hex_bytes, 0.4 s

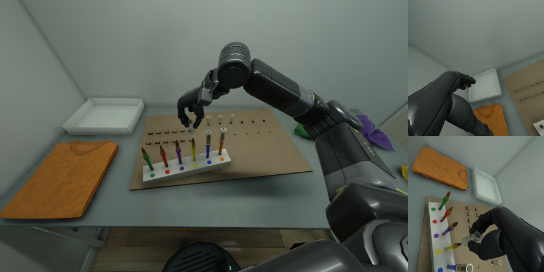R -34 318 357, 0 100 0, -90 0 45, 11, tips 15 36 124, 24 62 125, 6 62 125, -10 42 56, -22 42 51. L -296 5 359, 0 100 0, 29 0 -96, 96, tips 15 12 123, 21 -106 124, 4 -106 125, -13 -107 122, -28 -104 102. Base. Head -17 44. Camera 1376, 1 72 69, 100 -1 0

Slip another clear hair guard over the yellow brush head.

7FF7DF8757A8851800FFF8008008008008008008008008008008008008008008007FC800801800800800000800800800800800800800800800800800800800800800800800800800800
